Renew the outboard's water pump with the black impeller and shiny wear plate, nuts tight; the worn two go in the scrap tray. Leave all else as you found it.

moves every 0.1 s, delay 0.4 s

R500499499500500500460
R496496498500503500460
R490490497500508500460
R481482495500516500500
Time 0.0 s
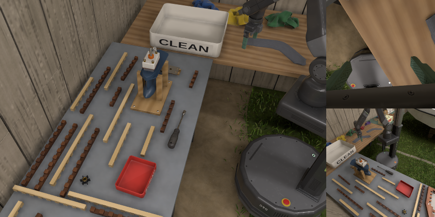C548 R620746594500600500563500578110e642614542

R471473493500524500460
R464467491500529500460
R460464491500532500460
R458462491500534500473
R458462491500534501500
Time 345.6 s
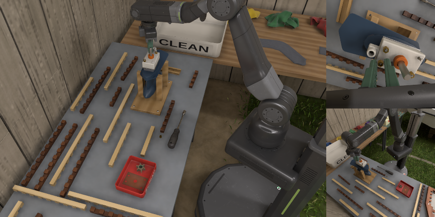C548 R489710531500600500536500407016e555619474

R501500500500445500500
R501500500500446500500
R501499499500446500500
R501499499500445500500
R501499500500445500500
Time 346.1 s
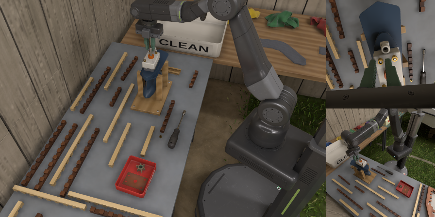C548 R489710531500600500597500474016e555618474

R501499500500446500500
R501499500500446500500
R501499499500445500500
R501500499500445500500
R501500499500446500500
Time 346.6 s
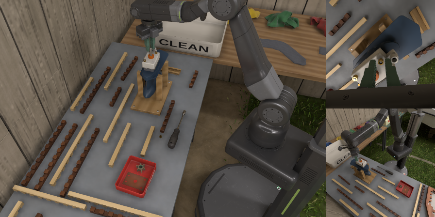C548 R489710531500600500571500571016e555618474

R501499500500446500500
R501499500500445500500
R501500500500445500500
R501502499500449500500
R501504499500469500500
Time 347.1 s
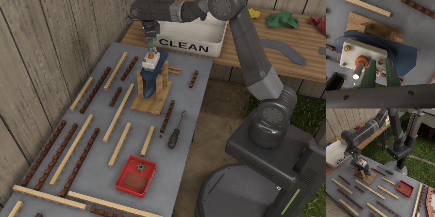C548 R489710531500600500464500593016e555618474

R501506500500490500484
R501504500
hold
hold
hold
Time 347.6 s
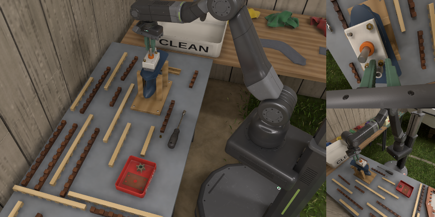C548 R489712531500600500413500548016e554619475

hold
hold
hold
R501499500500523500500
R501500500500546500500
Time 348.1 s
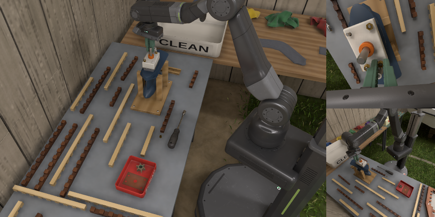C548 R489712531500600500413500549009e554619475

R501500500500554500500
R501499499500554500500
R501499499500554500500
R501500499500554500500
R501500499500555500500
R501500499500555500500
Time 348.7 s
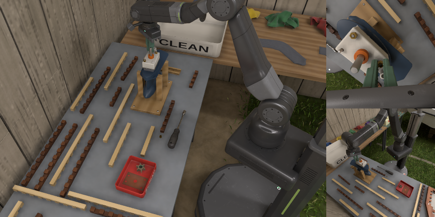C548 R489712531500600500461500592009e554619475

R501499499500554500500
R501499499500554500500
R501499499500555500500
R501500499500555500500
R501500499500554500500
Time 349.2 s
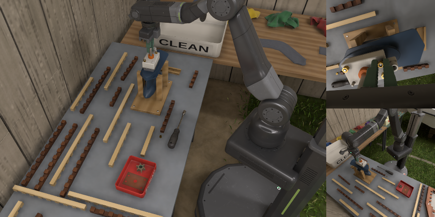C548 R489712531500600500560500580009e554619475

R501500499500554500500
R501499499500555500500
R501499499500555500500
R501499499500555500500
R501499499500554500500
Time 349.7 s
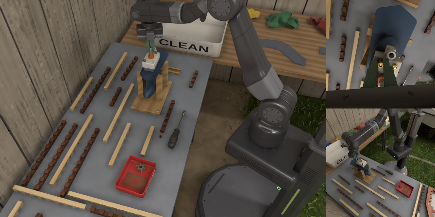C548 R489712531500600500599500488009e554619474

R501500499500554501500
R501500499500551501510
R501499499500532500504
hold
hold
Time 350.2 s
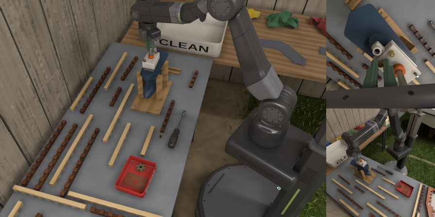C548 R489712531500600500549500413009e554619475

R501499500500496500497
R501496500500477500500
R501492500500456500500
R500493500500447500500
R500496500500446500500
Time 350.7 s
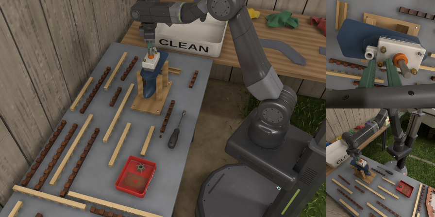C548 R489712531500600500503500400014e554619474

R501498499500445500500
R502499499499445500500
R501499500499446500500
R501499500500446500500
R501499499500445500500
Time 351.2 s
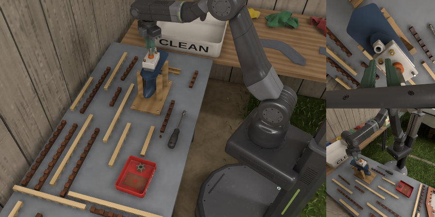C548 R489710531500600500578500437016e555618474

R501499499500445500500
R501500500500446500500
R501500500500446500500
R501499500500445500500
R501499499500445500500
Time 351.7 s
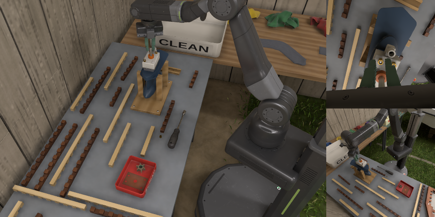C548 R489710531500600500593500536016e555618474

R501499499500446500500
R501499500500446500500
R501499500500445500500
R501500500500445500500
R501500499500446500500
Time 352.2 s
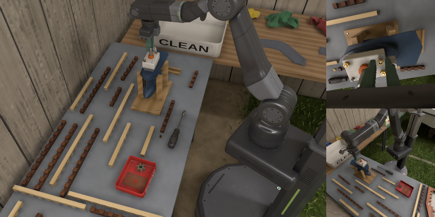C548 R489710531500600500516500599016e555618474

R501502499500449500500
R501504499500468500500
R501506500500490500484
R501504500
R501501500500500501500
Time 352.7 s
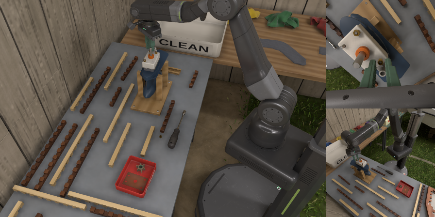C548 R489710531500600500430500571016e555619474

hold
hold
hold
R501499499500523500500
R501500499500547500500
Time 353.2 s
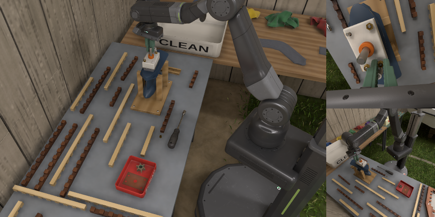C548 R489712531500600500412500548009e554619475

R501499499500554500500
R501499500500554500500
R501499500500555500500
R501499499500555500500
R501500499500554500500
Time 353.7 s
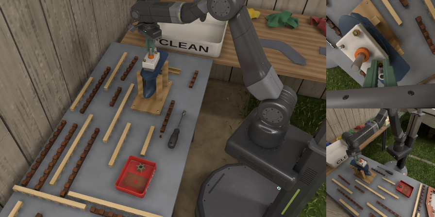C548 R489712531500600500451500587009e554619474

R501500499500554500500
R501499499500555500500
R501499499500555500500
R501499499500554500500
R501499499500554500500
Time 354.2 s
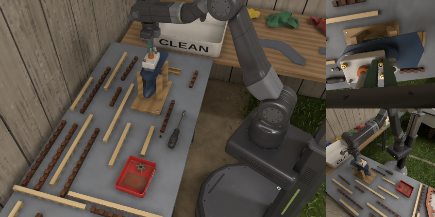C548 R489712531500600500551500586009e554619475

R501500499500555500500
R501500499500555500500
R501499499500554500500
R501499499500554500500
R501499499500555500500
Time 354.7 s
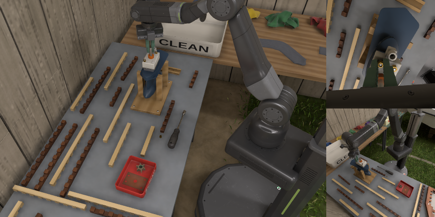C548 R489712531500600500600500498009e554619475

R501499499500555500500
R501500499500554500500
R501500499500550500510
R501499499500532500504
hold
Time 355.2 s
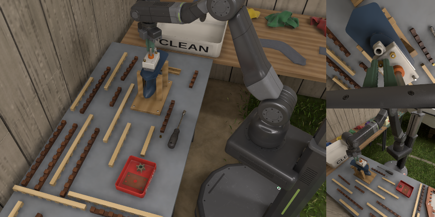C548 R489712531500600500548500413009e554619475

hold
hold
hold
R500499500500496500503
R501496500500477500500
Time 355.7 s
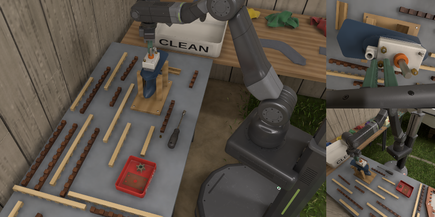C548 R489712531500600500502500400013e554619475

R501493500500456500500
R501493500500447501500
R501495500500446501500
R501498500500446500500
R501499499500445500500
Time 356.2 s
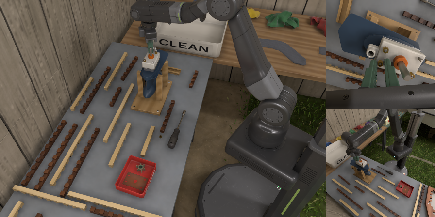C548 R489711531500600500536500407016e554619474

R501500499500445500500
R501499499500446500500
R501499500500446500500
R501499500500445500500
R501499500500445500500
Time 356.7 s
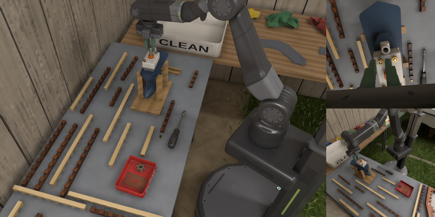C548 R489710531500600500597500474016e555618474

R501499499500446500500
R501500499500446500500
R501500499500445500500
R501499500500445500500
R501499500500446500500
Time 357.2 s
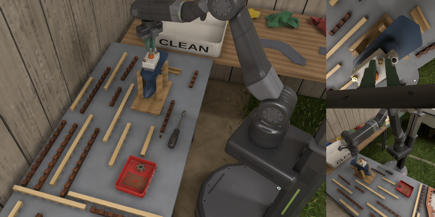C548 R489710531500600500563500578016e555618474

R501499500500446500500
R501499499500445500500
R501500499500445500500
R501502500500449500500
R501505500500469501500
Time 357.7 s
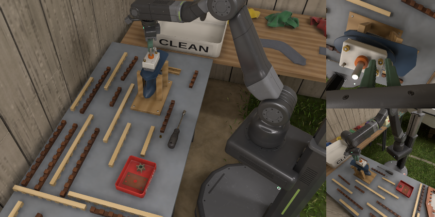C548 R489710531500600500464500593016e555619474

R501506500500490501484
R501504499
hold
hold
hold
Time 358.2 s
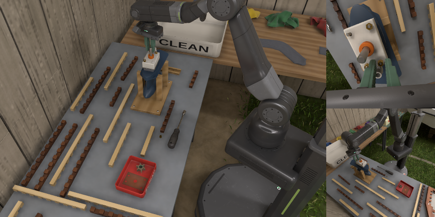C548 R489712531500600500413500548016e554619475

hold
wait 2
R501499500500523500500
R501499500500546500500
R501499500500554500500
R501499500500554500500
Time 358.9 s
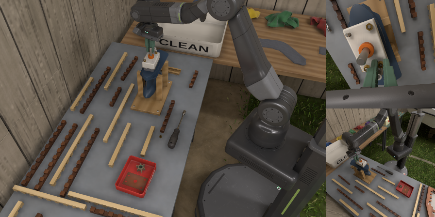C548 R489713531500600500413500549009e554619475

R501499500500554500500
R501499499500555500500
R501499499500555500500
R501499499500554500500
R501499499500554500500
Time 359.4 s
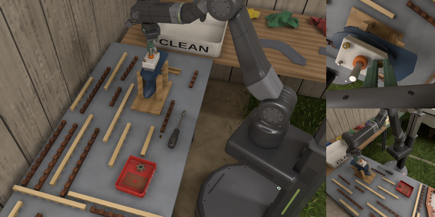C548 R489713531500600500481500598009e554619475

R501499499500555500500
R501499499500555500500
R501499499499554500500
R501499499499554500500
R501499499500555500500
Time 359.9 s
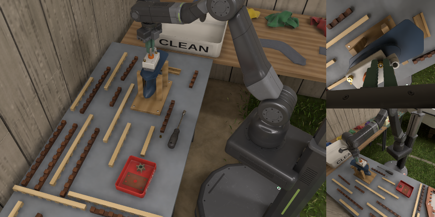C548 R489713531500600500582500557009e554619475

R501499499500555500500
R501499499500554500500
R501499499500554500500
R500499499500555500500
R500499499500555500500
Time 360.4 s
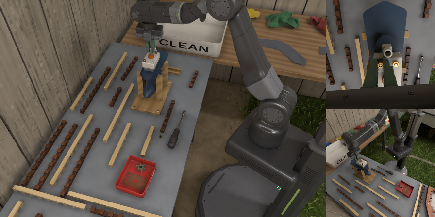C548 R489713531500600500591500458009e554619475

R500499499500551500510
R500499499500531500504
R500499499501510500500
hold
R500499499500500501500
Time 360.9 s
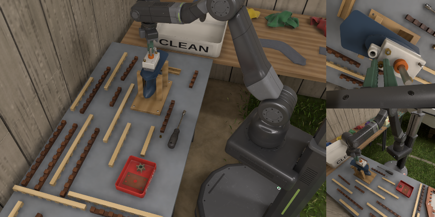C548 R489713531500600500511500401009e554619475

R501499500
R502498500500496500503
R501495500500476500500
R501492500500456500500
R501493500500447500500
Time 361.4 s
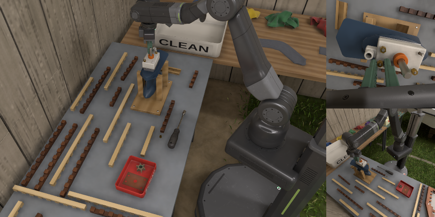C548 R489713531500600500501500400013e554619475

R501496499500446500500
R501498499500446500500
R501499500500445500500
R501499500500445500500
R501500499500445500500
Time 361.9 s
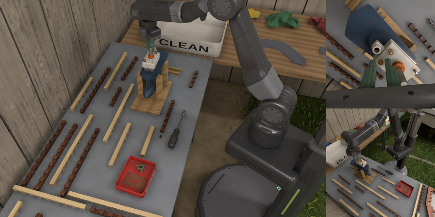C548 R489710531500600500563500422016e555619474

R501499499500446500500
R501499500500446500500
R501499500500445500500
R501500500500445500500
R501499499500446500500
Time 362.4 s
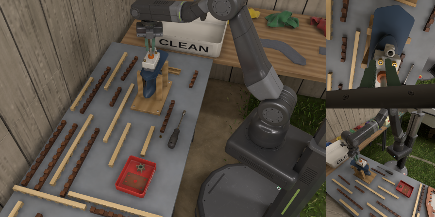C548 R489710531500600500597500526016e555618474

R501499499500446500500
R501499499500445500500
R501500500500445500500
R501500500500446500500
R501499500500446500500
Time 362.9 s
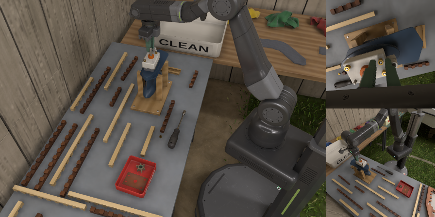C548 R489710531500600500526500597016e555618474

R501500499500445500500
R501501499500449500500
R501504500500469500500
R501506500500489500484
R501505500
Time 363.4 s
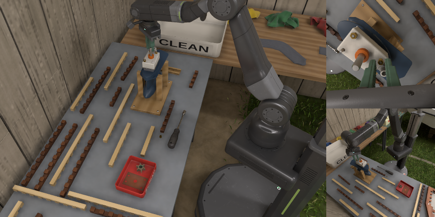C548 R489710531500600500429500571016e555619474

hold
hold
hold
hold
hold
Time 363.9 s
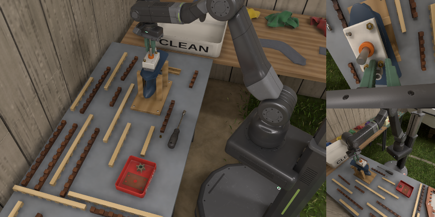C548 R489713531500600500412500548016e554619475

hold
R501499499500524500500
R501499499500547500500
R501499499500554500500
R501499499500554500500
R501499499500554500500
R501499499500554500500
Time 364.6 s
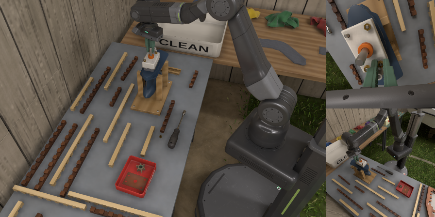C548 R489713531500600500421500561009e554619475

R501499499500555500500
R501499499500555500500
R501499499500554500500
R501499500500554500500
R501499500500555500500
